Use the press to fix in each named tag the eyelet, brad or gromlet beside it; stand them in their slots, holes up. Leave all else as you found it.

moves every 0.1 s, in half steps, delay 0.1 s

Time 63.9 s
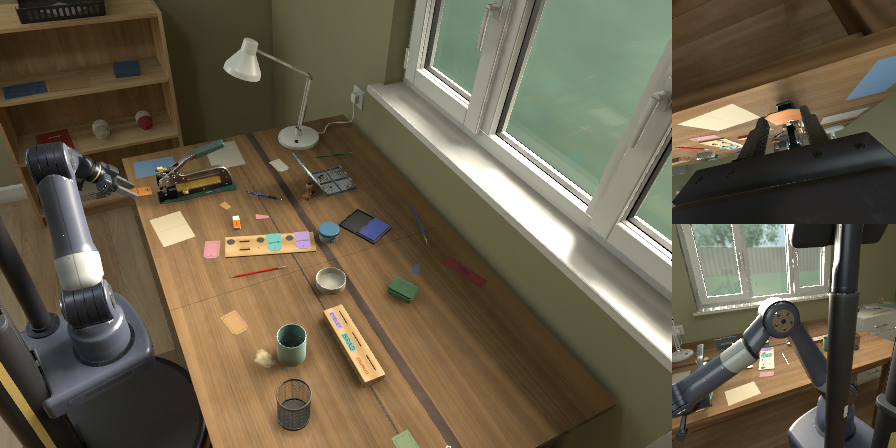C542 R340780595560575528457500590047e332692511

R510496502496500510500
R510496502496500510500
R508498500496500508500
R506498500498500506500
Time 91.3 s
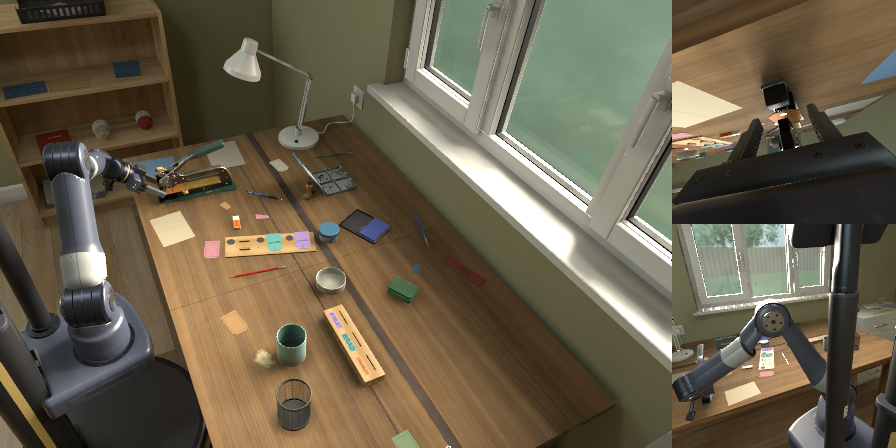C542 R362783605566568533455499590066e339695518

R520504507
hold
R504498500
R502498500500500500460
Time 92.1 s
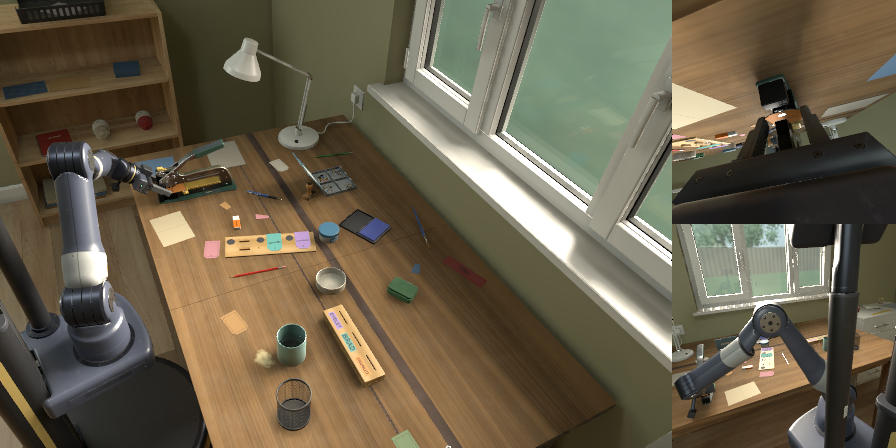C542 R365784606566567533456499590047e340696519

R500498498500500500490
R500498498500500500490
R502500500500500500490
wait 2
R500498498
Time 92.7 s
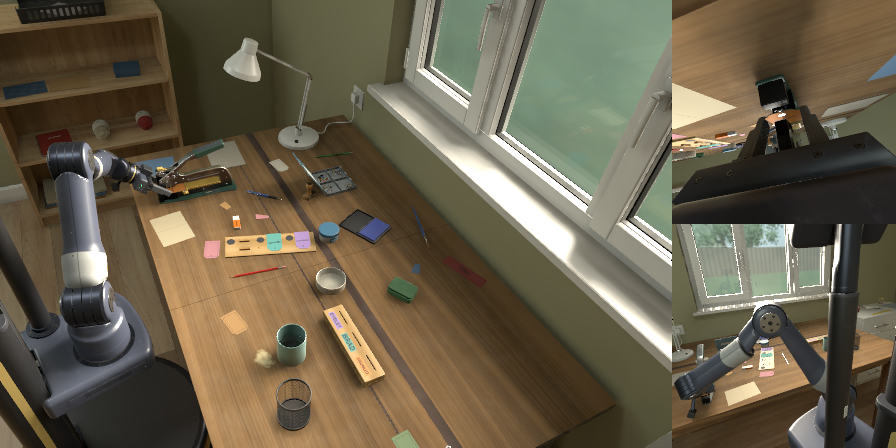C542 R365784606566567533456499590047e340696519

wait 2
R492496494
R480492489
R459492478
R439496469
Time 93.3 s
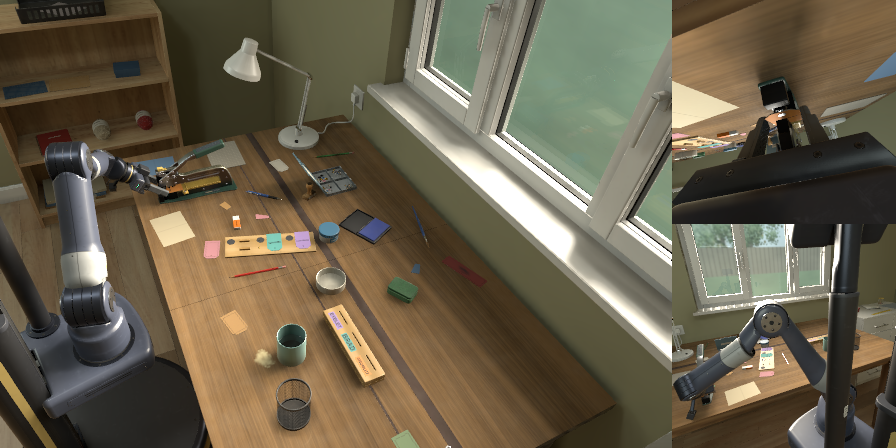C542 R360783604566567533456499590047e338695517

R428498463
R430498457502502502500
R474494445510510504500
R527492433518520509500
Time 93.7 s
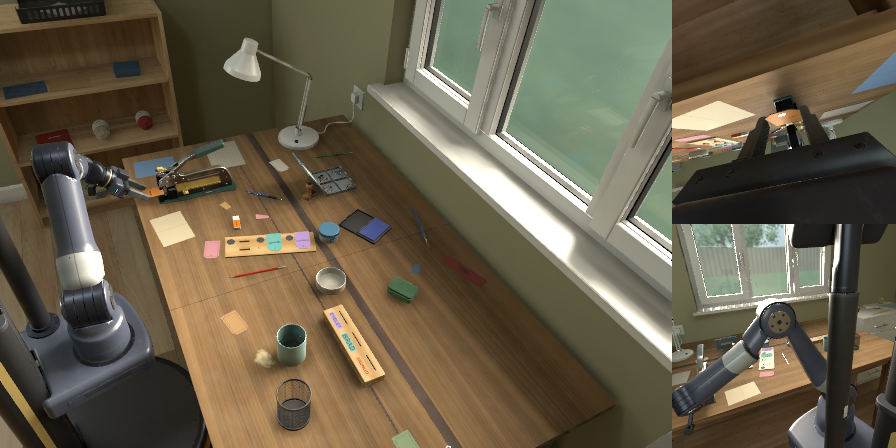C542 R349782593567567533460494592047e334692512

R565490431521526513500
R581488429523528513500
R587488428526528511500
R585490428526528511500
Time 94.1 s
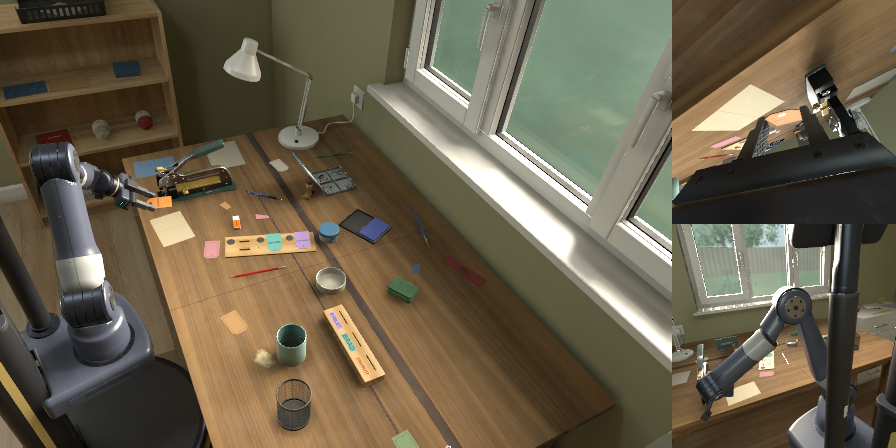C542 R366780578567567532481474595047e342684499

R585490430525528513500
R585488430525528513500
R585488428524530511500
R583490427524530511500
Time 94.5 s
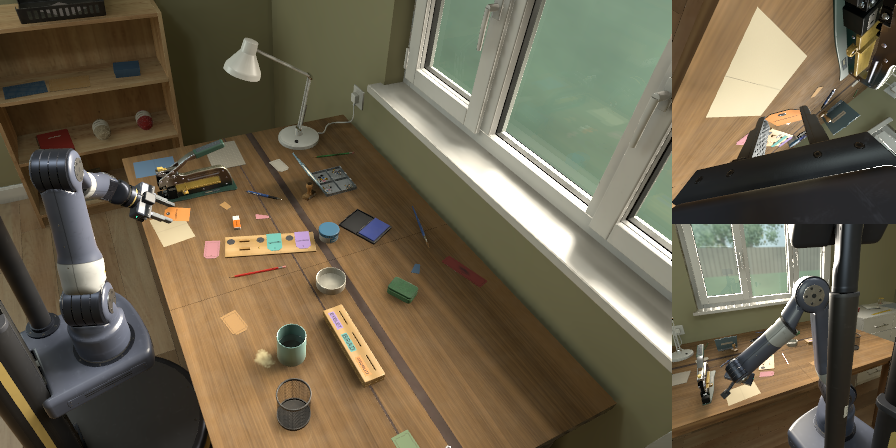C542 R383778564567568530502458591047e349680486

R585490428525528513500
R585488430526528511500
R583486429524528511500
R581484429524528511500
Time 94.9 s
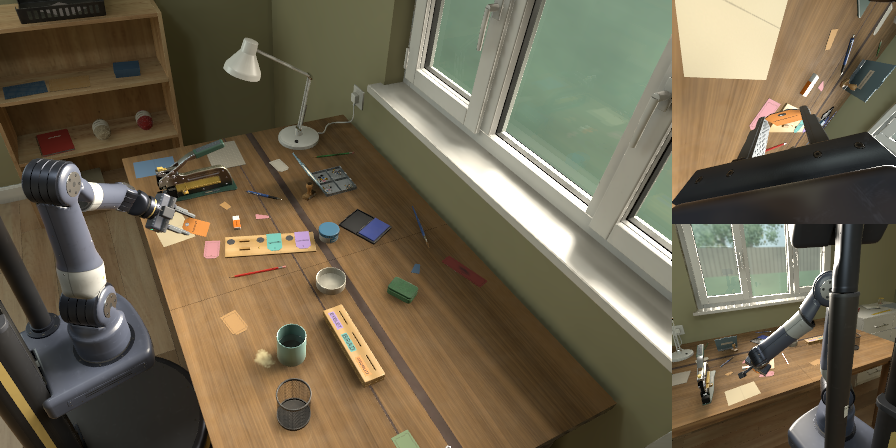C542 R401776549566569529525443578047e352678471

R583484427523530513500
R585482430523530513500
R583480431524528511500
R583478431524528511500
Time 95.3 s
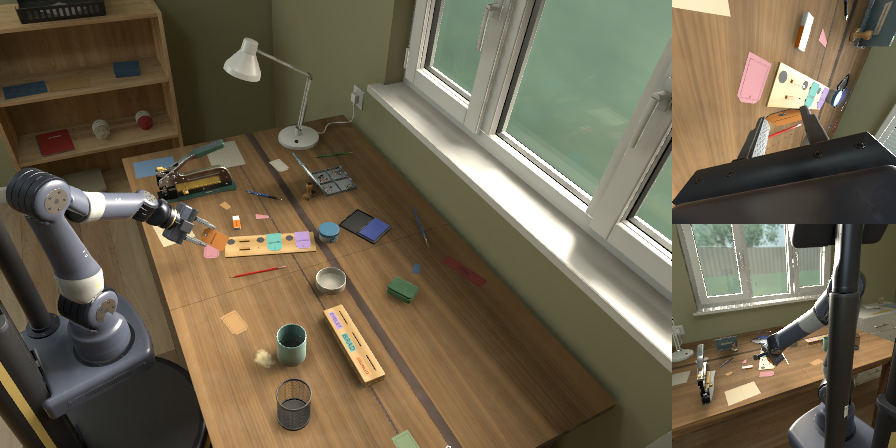C542 R422771532566570528549433556047e349678461

R583478431524528511500
R581478433524528511500
R577478437522526511500
R573478439522526511500
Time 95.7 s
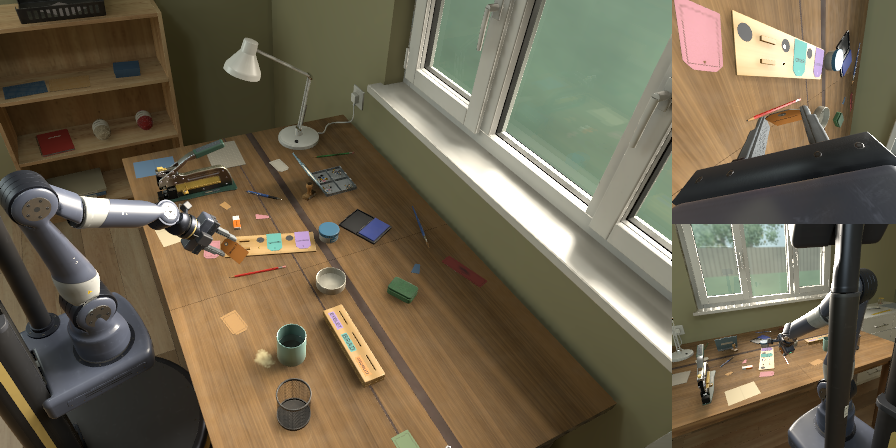C542 R437767520565571527562430535047e345678460

R569478443520524509500
R570480445520522509500
R575480441520524511500
R579480437522526511500
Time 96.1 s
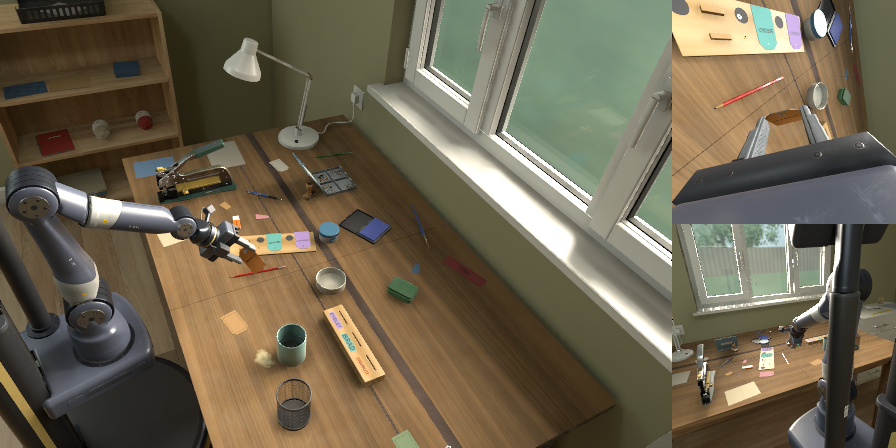C542 R455762506564572526573432509047e348677464

R583480433524528511500
R583484431524528511500
R583488431523528513500
R583490431526530511500
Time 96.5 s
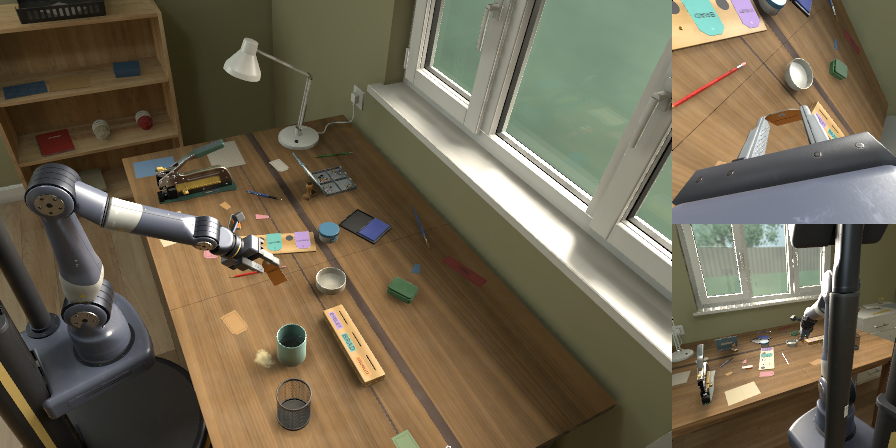C542 R474759491562574526578441481047e360678466

R585492432526530511500
R583496431524530511500
R583500431524528511500
R585502430525530513500
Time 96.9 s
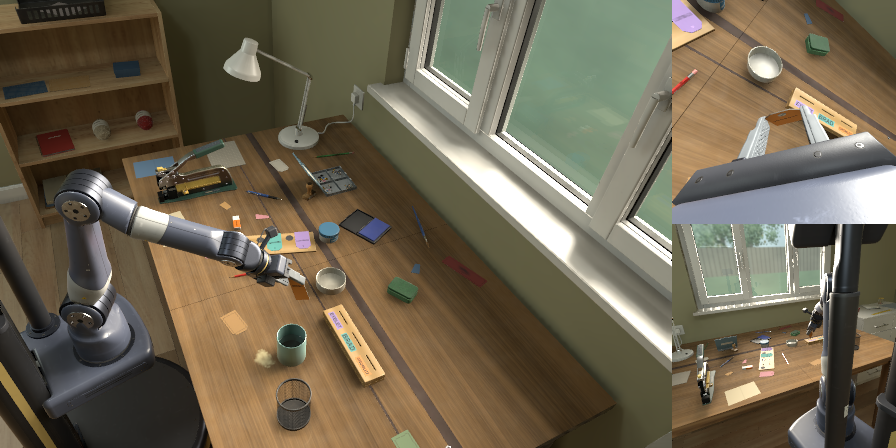C542 R492759476561574527576454454047e376681464

R585502430525530513500
R583502431524528511500
R583502431524528511500
R583502433524530511500
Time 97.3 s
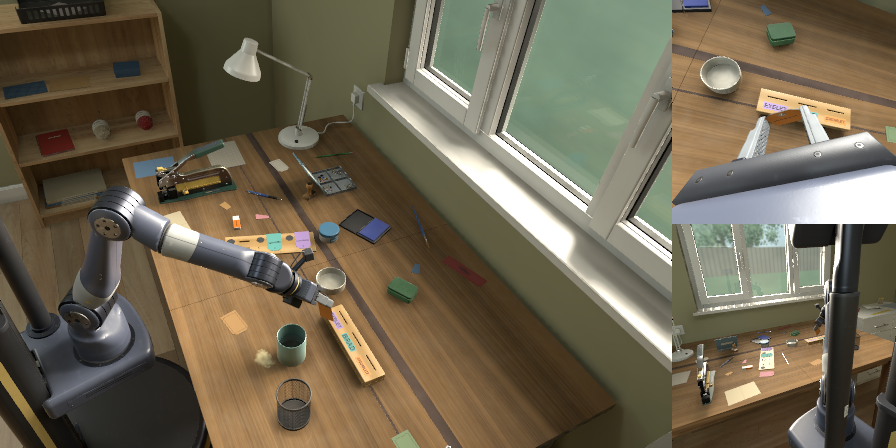C542 R509759463560575528569470434047e394688458

R583502431524530511500
R583502431524530511500
R583502431524530511500
R579506435524528509500
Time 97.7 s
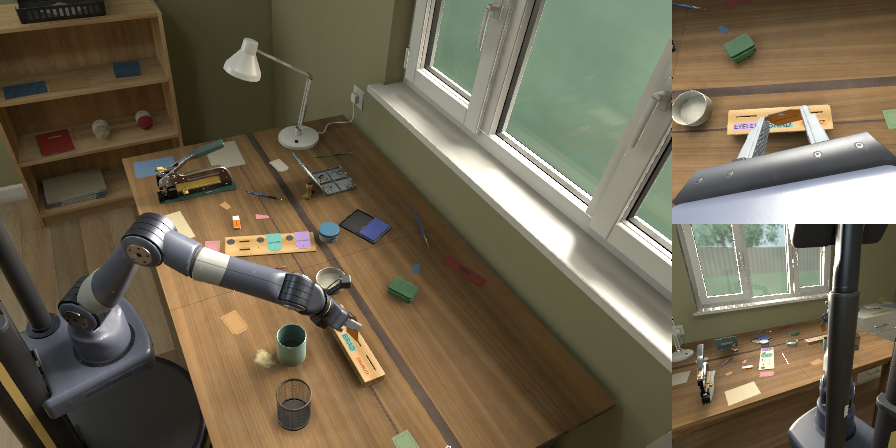C542 R529760447558576529552493415047e411702451

R558524452518520507500
R535540471510512502500
R515536489
R502526496
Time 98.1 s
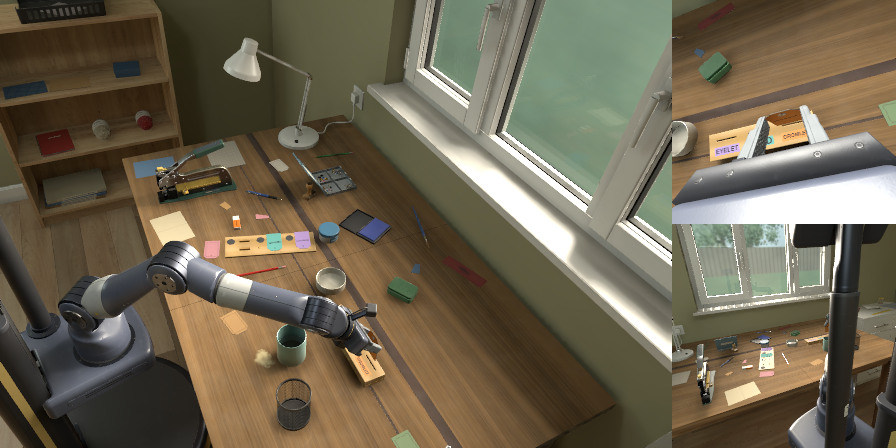C542 R536767441559575530545500411047e420712446

R498514502500500500500
R498506502
hold
hold
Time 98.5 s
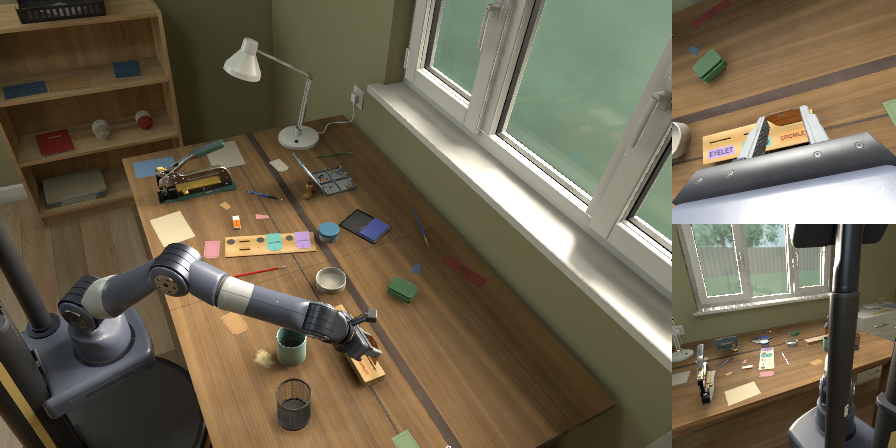C542 R536770441559575530545500411047e421713446

R498498500
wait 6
R496498502
hold
hold
R498498502
hold
hold
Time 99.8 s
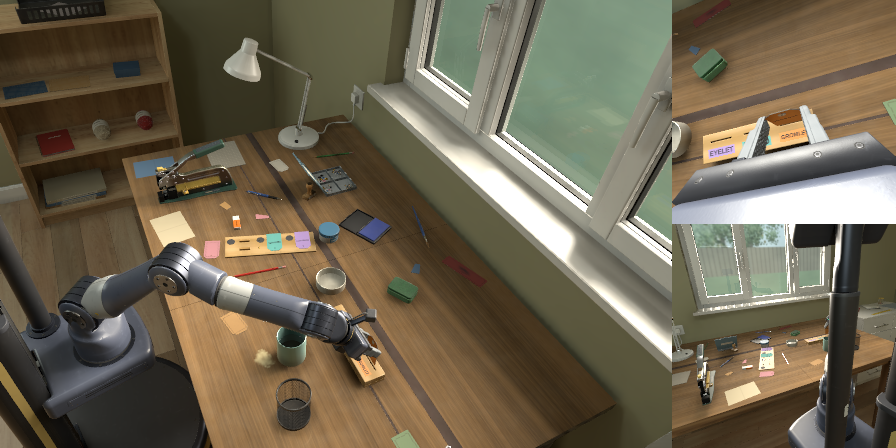C542 R536770441559575530545500411047e420712446

R500502498500500498500
R502508496
R502510496502502498500
R500508498
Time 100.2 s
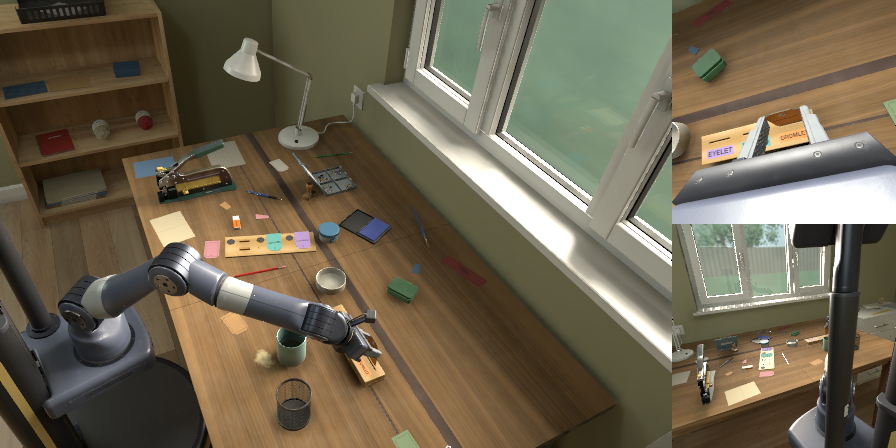C542 R536771441559575530545500411047e421713445

R498506500
R498504500
R498502500
hold
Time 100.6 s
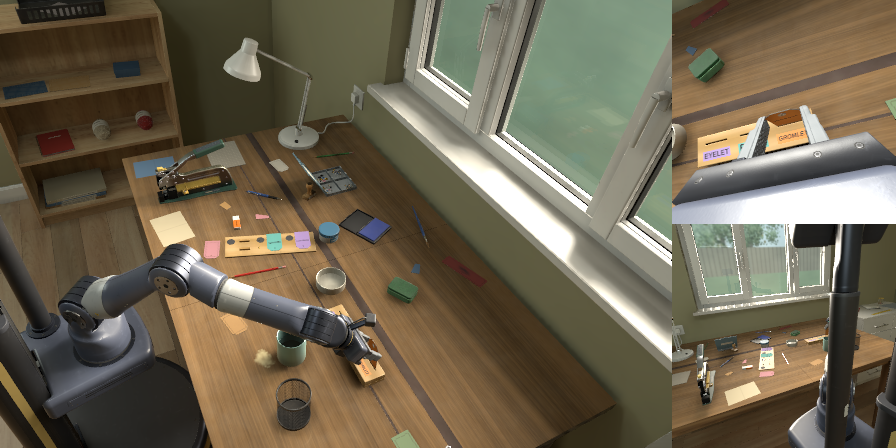C542 R536773441560574530544500410047e421713445

hold
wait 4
R498502500
R498504500
R500506500
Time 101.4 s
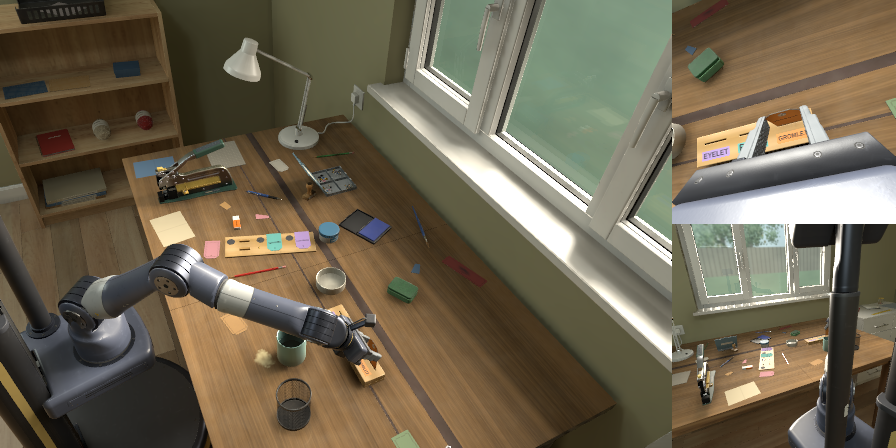C542 R536773441560574530544500410047e421713445

R500506500
hold
hold
hold
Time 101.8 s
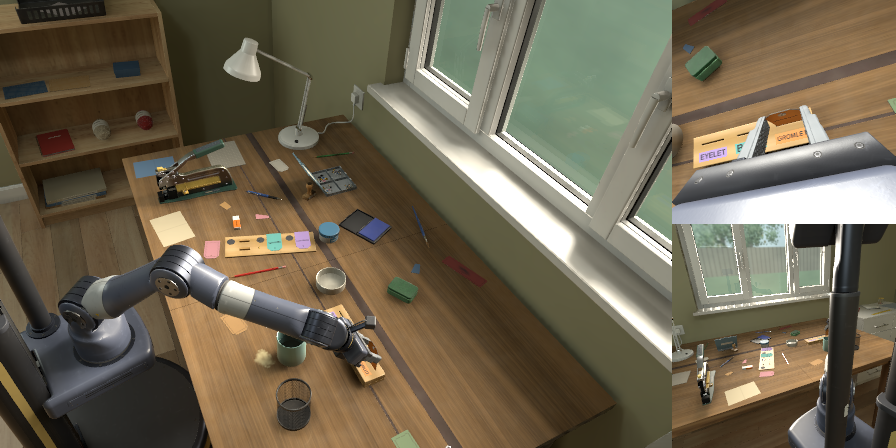C542 R536774441560574530544500410047e421714445

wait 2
R498506502498498500500
R496512502
R498514500500500500500
R498510500
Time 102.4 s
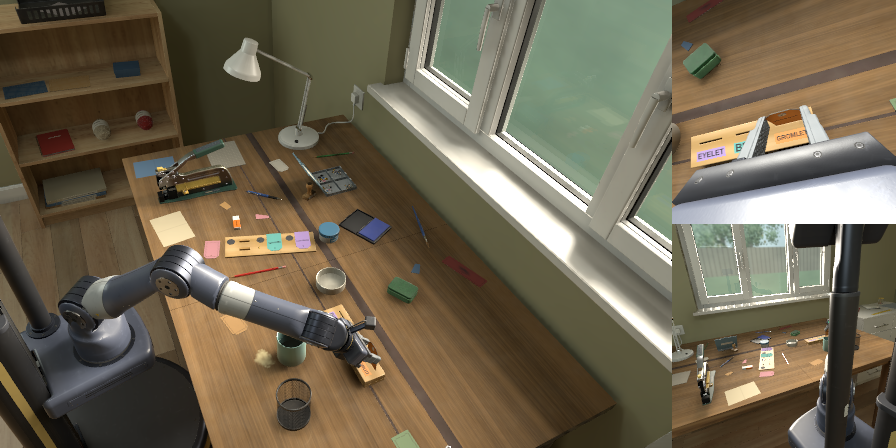C542 R536777441559575530545500411047e421714445

hold
R498500500500500500519
hold
hold
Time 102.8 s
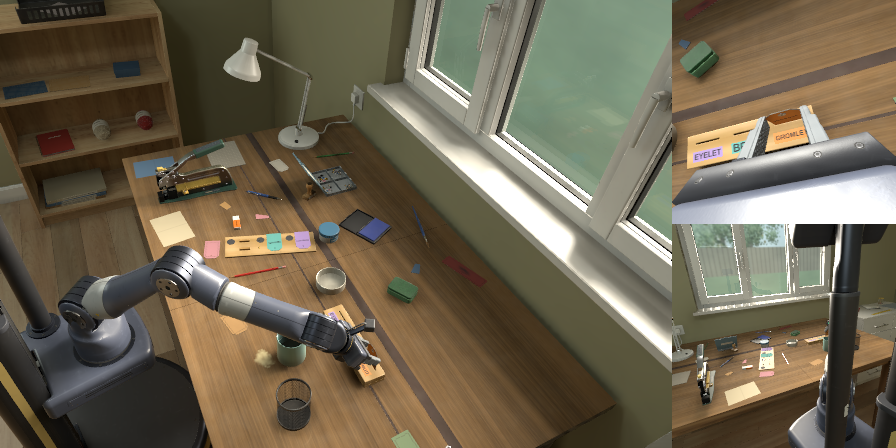C542 R536778441559575530545500411058e422714445

hold
R496496500
R490482498
R482462493
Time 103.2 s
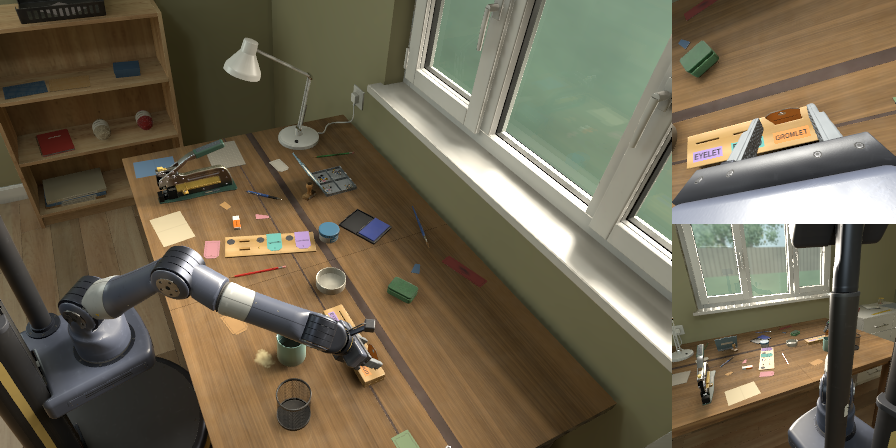C542 R536777440559575530545500411066e421713445

R472438489
R460426492498496498484
R443436514492484494500
R432462539484472491500
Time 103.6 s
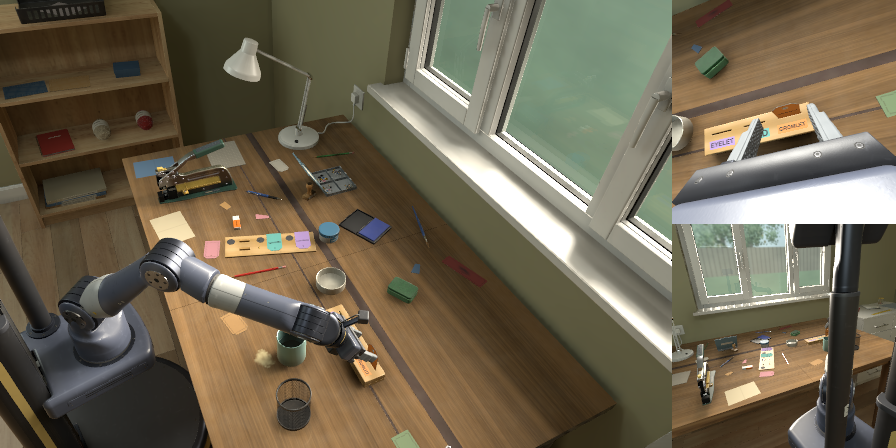C542 R529764439560574530547498412059e412704446

R429482559480464489500
R429494567480460489500
R429500569480458489500
R431500567481460487500
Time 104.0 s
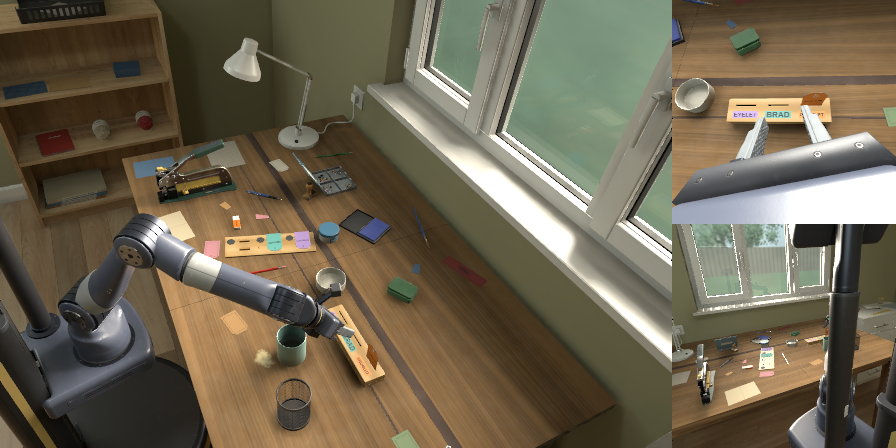C542 R514761452557574535568481429050e400693452

R427500567481460487500
R427502567481458487500
R427502565480458489500
R427504563480460489500
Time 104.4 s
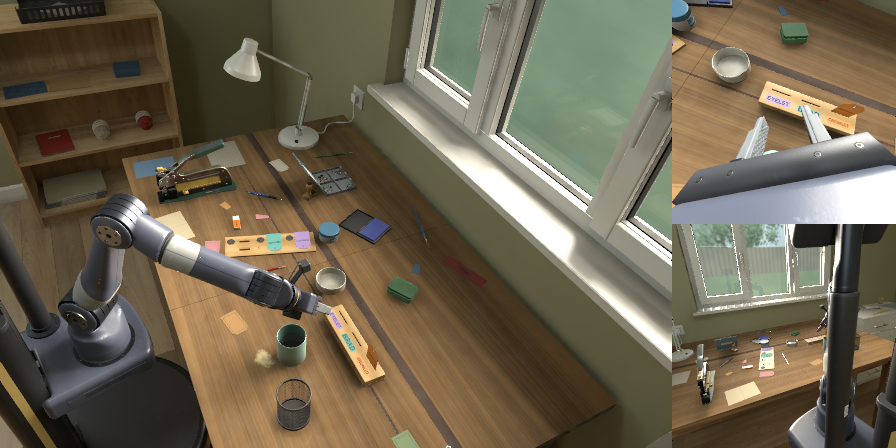C542 R498761466553574541583465456050e388686458

R427504563481460487500
R427504561481460487500
R425502563481460487500
R427502561483460487500
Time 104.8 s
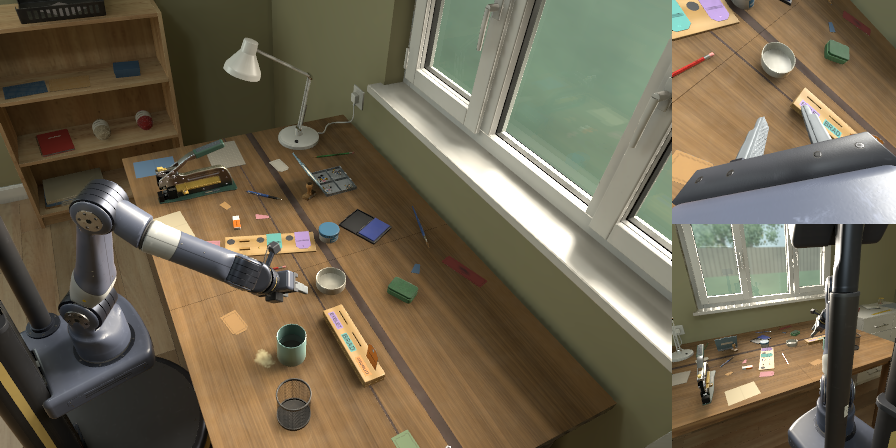C542 R480762481548576545586450493050e376681462

R427504559483460487500
R427502559483460485500
R427502559485458485500
R427502559485458483500
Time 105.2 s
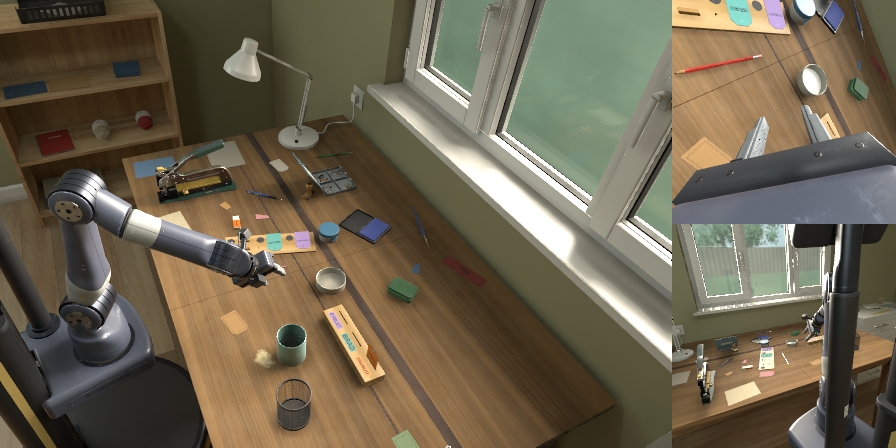C542 R464763494542577548577442525050e365678465

R427502557487460483500
R425500557487460483500
R428500555487460481500
R428502555489460482500
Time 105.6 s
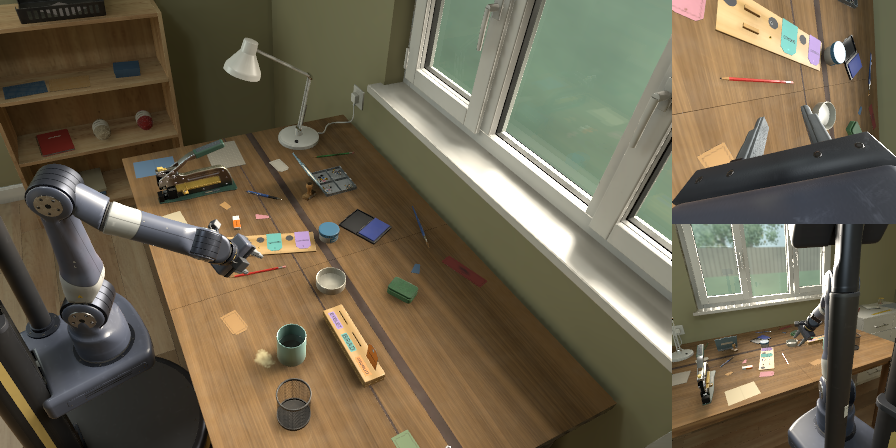C542 R450763505538577551560437549050e353677465

R428502555489460484500
R428502555487458483500
R428502553487458483500
R428504553487460481500
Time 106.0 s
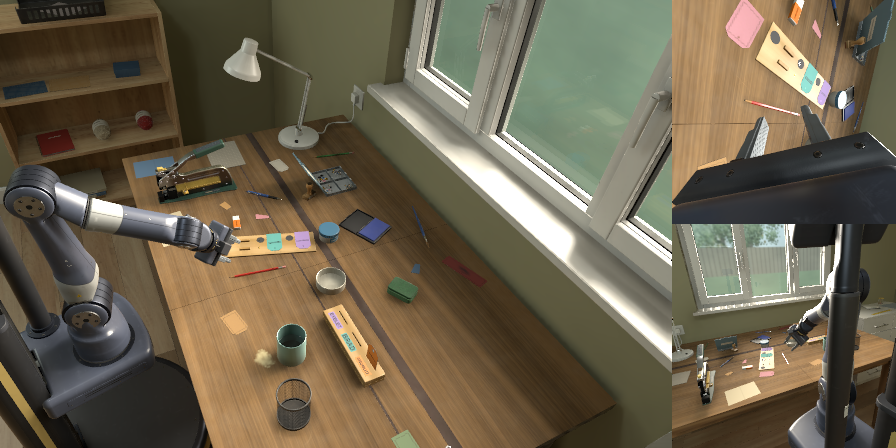C542 R434764517533577555532437570050e343678463

R426504551487460481500
R428504549489458484500
R432502551489458482500
R434502549491460482500
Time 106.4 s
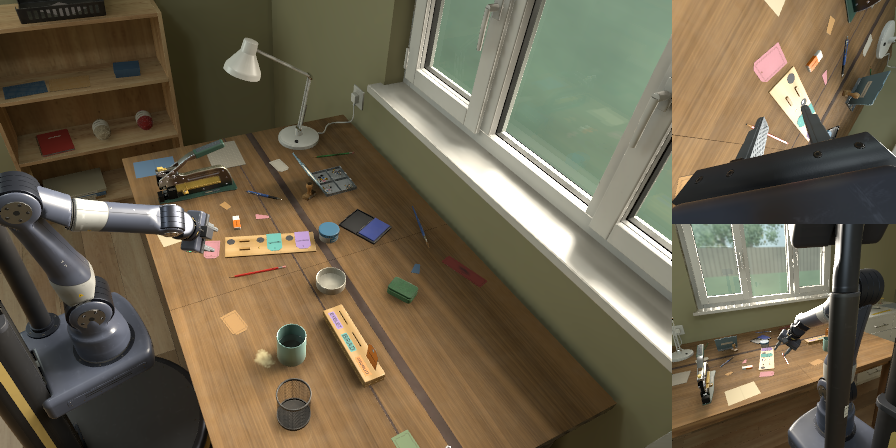C542 R418765528527578556500442581050e338679457

R440502547491460482500
R444502546491460480500
R450502546493460480500
R452502544495458480500
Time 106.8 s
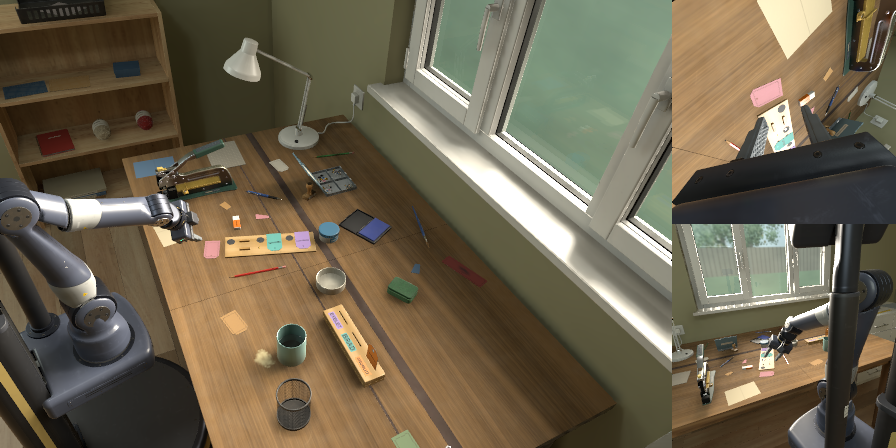C542 R403766540521579558463452579050e339679453

R454500542497458480500
R454500542497458480500
R454500542495458480500
R456502542495460480500
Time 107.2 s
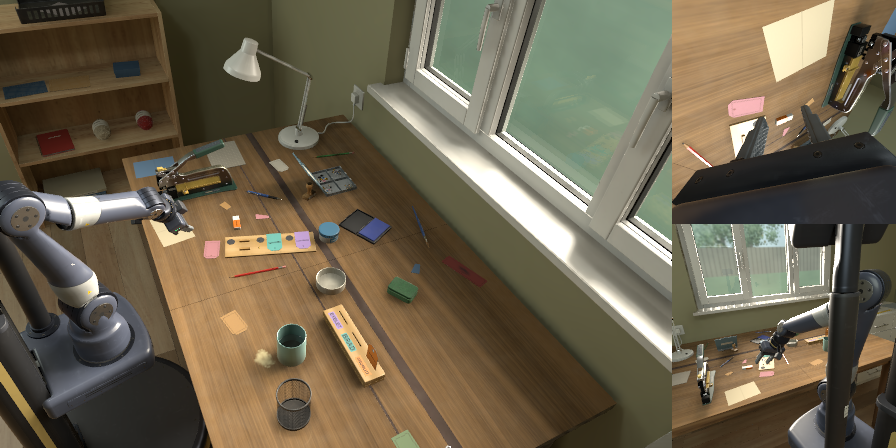C542 R394766548516578561436462566050e343679453

R456502540497460480500
R454502540497458480500
R454502540495458478500
R456502538495458478500
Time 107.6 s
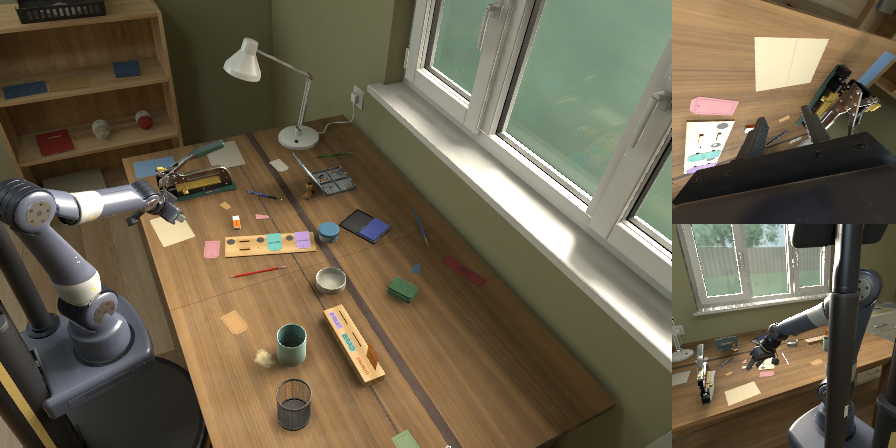C542 R384766557510578562414476544050e347678456

R454502536497460480500
R456502534497460482500
R461504532495464482500
R465504527497468484500
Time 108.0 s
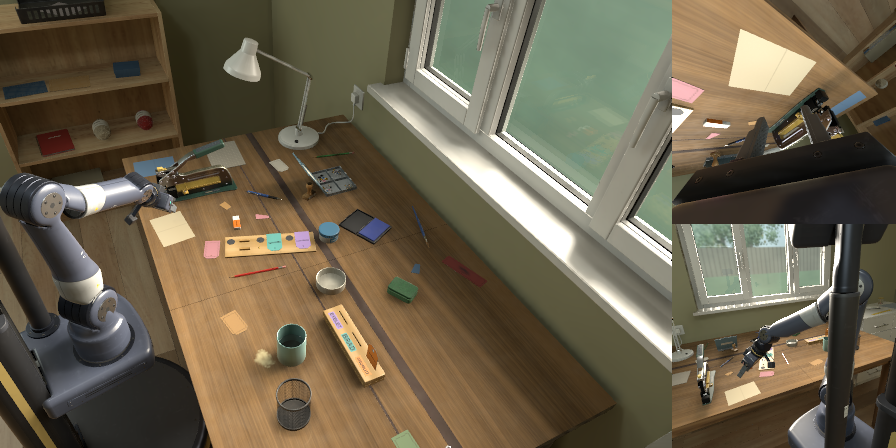C542 R373767566504579561401494514050e350677461

R475502519498476490500
R485500511498486494500
hold
R498498500
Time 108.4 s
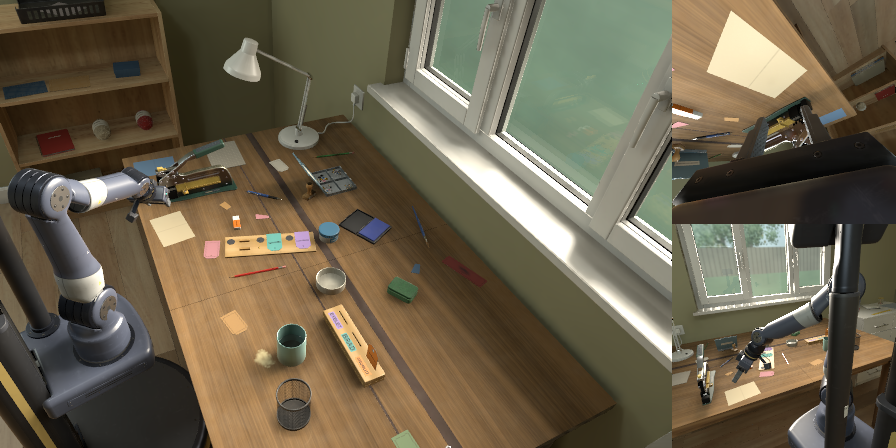C542 R369768569501580560400500502050e351677464

hold
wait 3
R502500498
R504500498
hold
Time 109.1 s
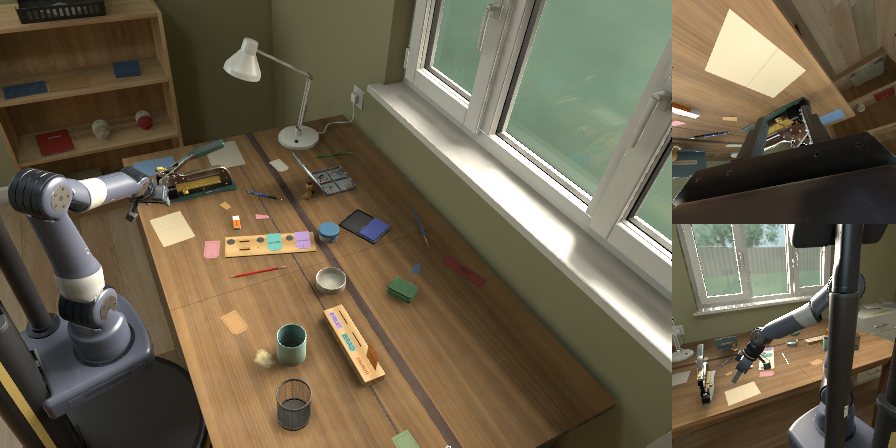C542 R370768569501580560400500502050e351677464

R502500498
hold
hold
B501504500
B502516500
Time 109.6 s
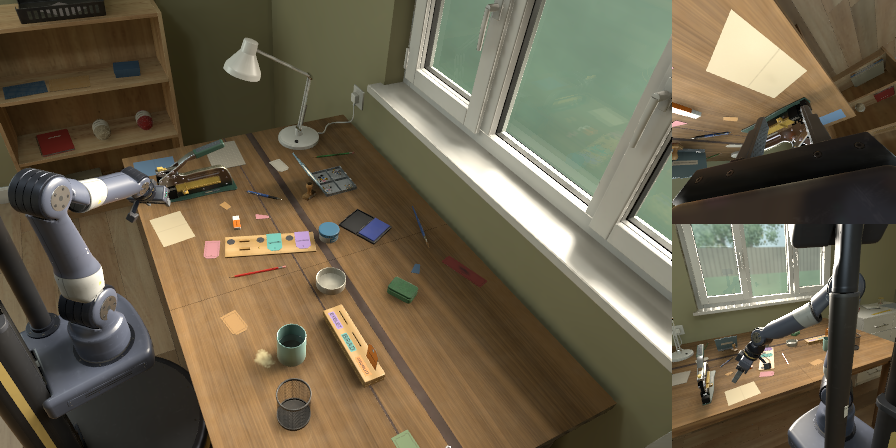C542 R370768569501580560400500502050e350677464

B504532501
B506544501
B507547501
B507541501
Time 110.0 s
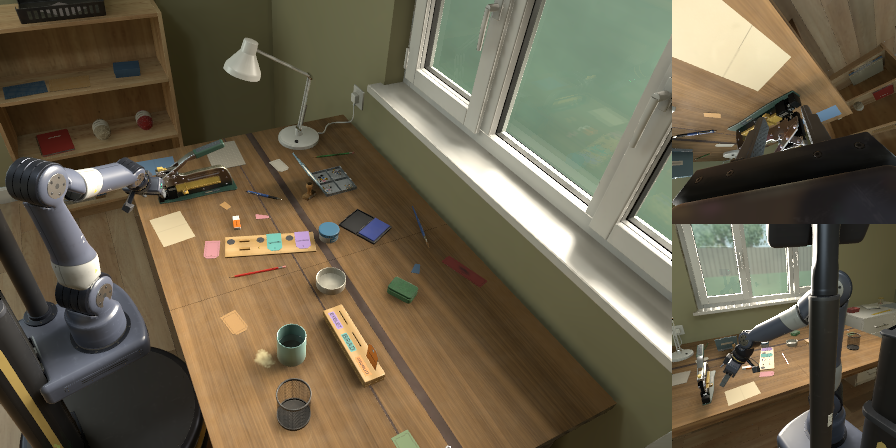C542 R361768584501580560400500502050e342677479

B504527501
B502511500
hold
hold
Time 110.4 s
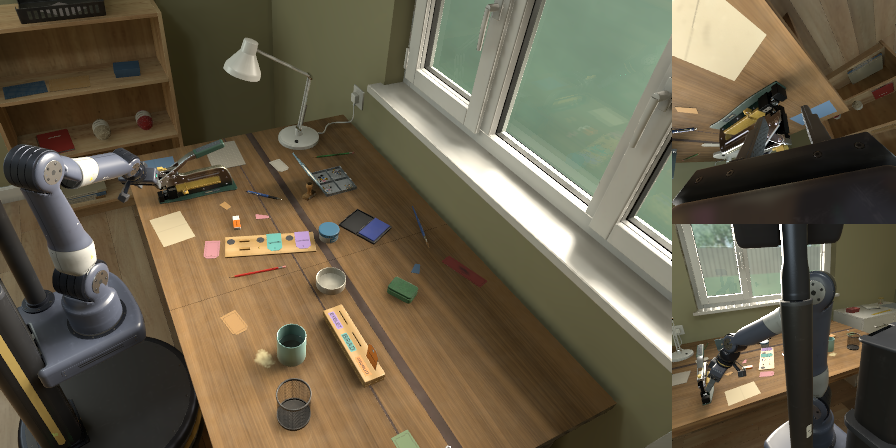C542 R358768590501580560400500501050e339677485

hold
R500500500
R502504498
R500518498e500518500
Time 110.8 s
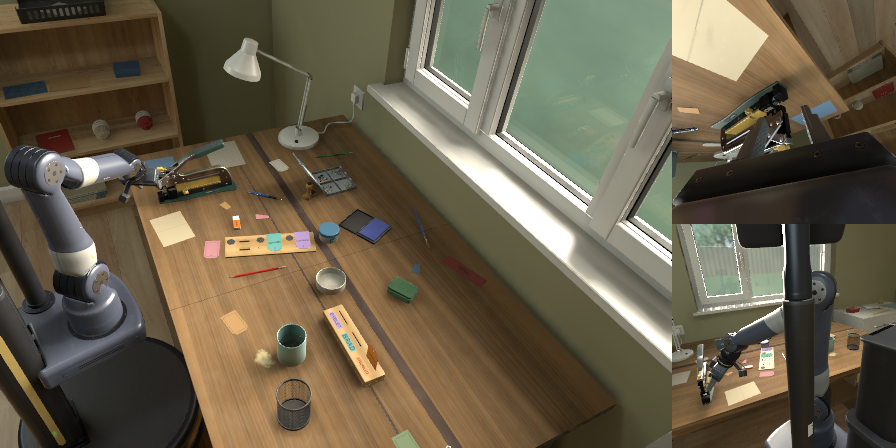C542 R358768590501580560400500501050e339677485

R500532500e500536498
R500536500e500542496
R502526498e500530498
Re500514498
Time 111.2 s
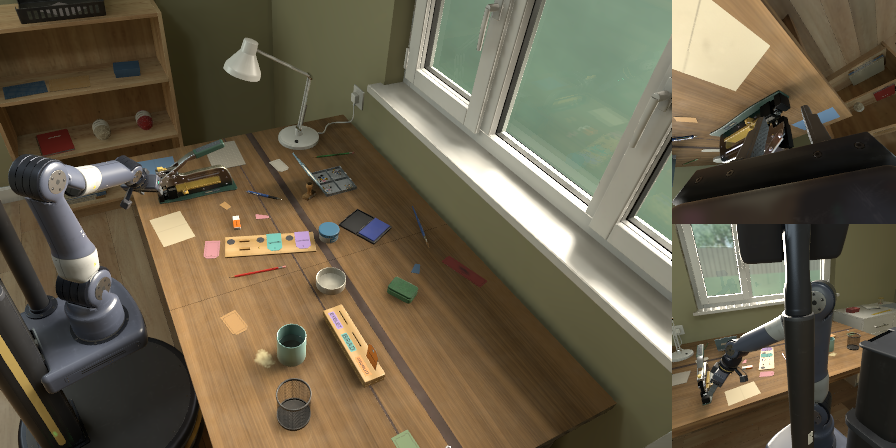C542 R358775590501580560400500501050e339685485

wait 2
R500500500
hold
R500500500
R504504506
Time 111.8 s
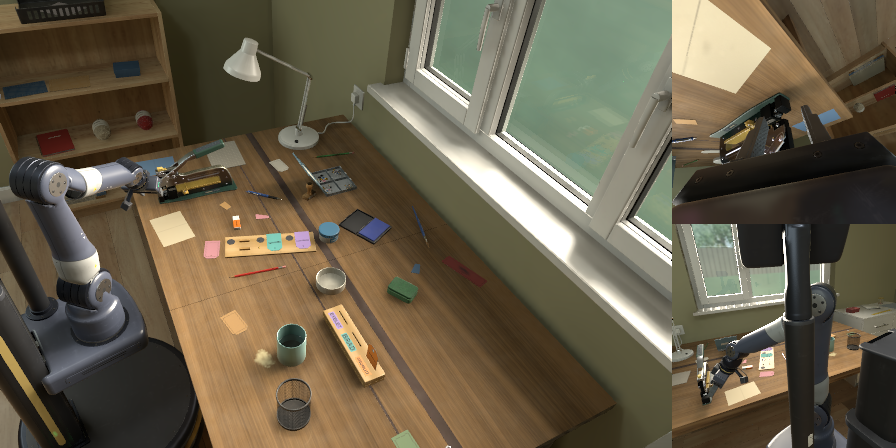C542 R358776590501580560400500501050e339685485

R507508514502500500500
R507518522
R503524522
R501520518
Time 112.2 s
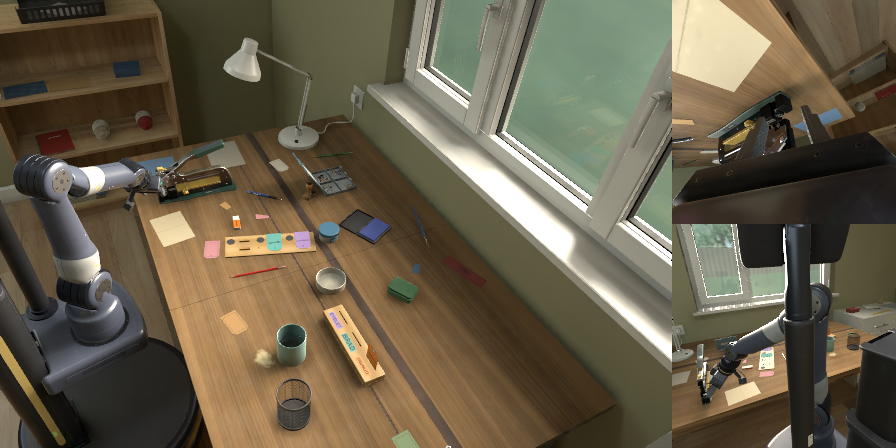C542 R359779594501580560400500502050e340685491

R502510510
R502506504
R502502502
hold
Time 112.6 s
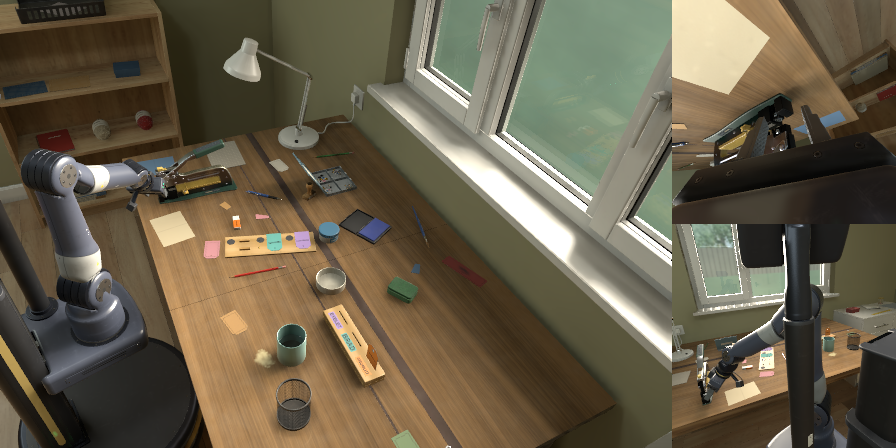C542 R359781596501580560400500502050e341685494

hold
R500500498
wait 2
R498490506
R497482514500502500500
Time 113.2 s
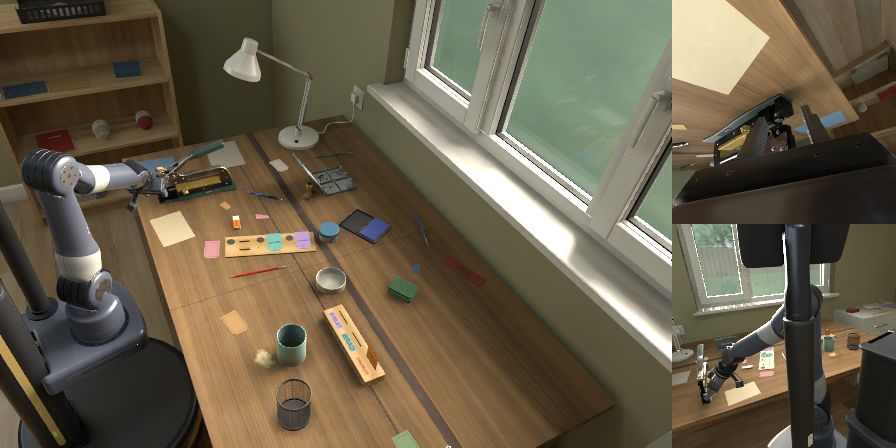C542 R359780597501580561400500501050e341685494

R495482516500504500500
R495486512
R496492510
R496500510
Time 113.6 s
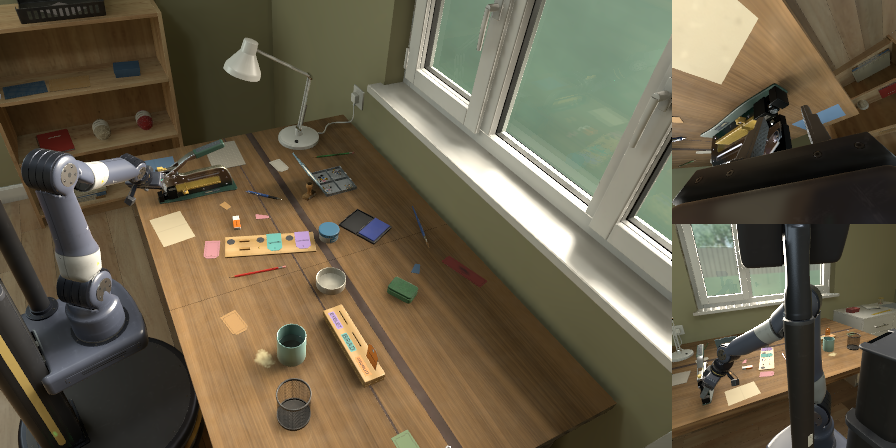C542 R358778600502580560400500503050e341685494

R496504510
R498502508
R498502504
R498502504
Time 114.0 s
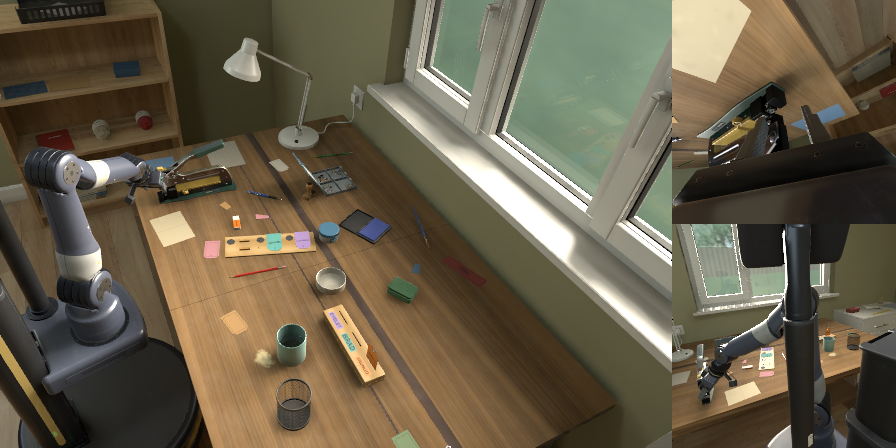C542 R357778601502580560400500503050e341686496

R498506502
R500510500
R500512500500500500500
R502512500
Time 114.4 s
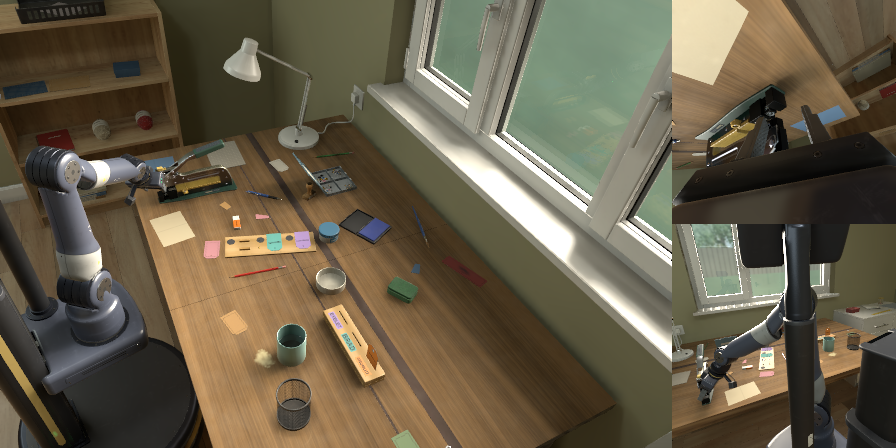C542 R357781602502580560400500504050e341686498

R500512500
R500512500
R500510500
R500510500
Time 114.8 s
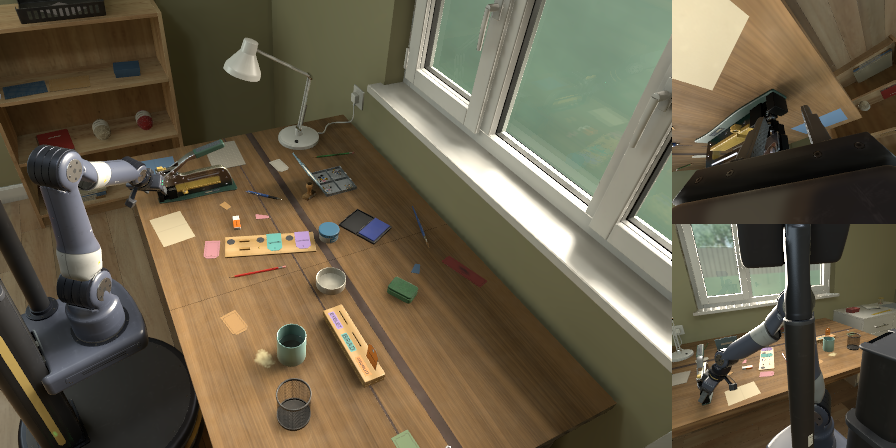C542 R357782602502580561400500504050e342686499

R500510500
R500508500
R500506500
R500504498
